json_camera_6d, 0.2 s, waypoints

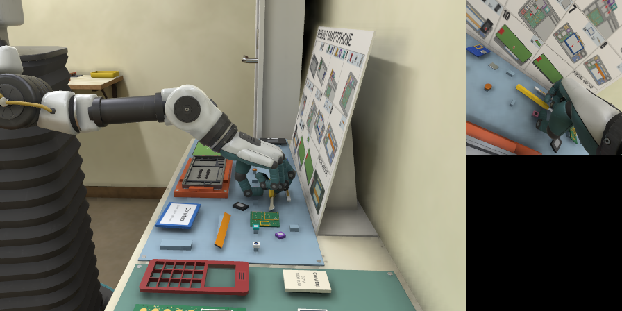R 68 76 702, 21 93 32, 98 -18 -13, 8, tips 17 30 106, 18 63 108, 6 43 74, -10 40 66, -22 39 60. Base. Camera 1132, 0 -94 -34
{"arm": {"position": [0.068, 0.076, 0.702], "rotation": [0.062, -0.335, 0.940, 0.976, -0.177, -0.128], "gripper": 0.008, "thumb": [0.017, 0.030, 0.106], "index": [0.018, 0.063, 0.108], "middle": [0.006, 0.043, 0.074], "ring": [-0.010, 0.040, 0.066], "little": [-0.022, 0.039, 0.060]}, "base": [0.000, 0.000, 0.000]}

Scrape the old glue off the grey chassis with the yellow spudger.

{"arm": {"position": [0.069, 0.076, 0.702], "rotation": [0.062, -0.335, 0.940, 0.976, -0.177, -0.127], "gripper": 0.007, "thumb": [0.017, 0.030, 0.106], "index": [0.017, 0.062, 0.107], "middle": [0.006, 0.043, 0.075], "ring": [-0.010, 0.040, 0.066], "little": [-0.021, 0.039, 0.060]}, "base": [0.000, 0.000, 0.000]}
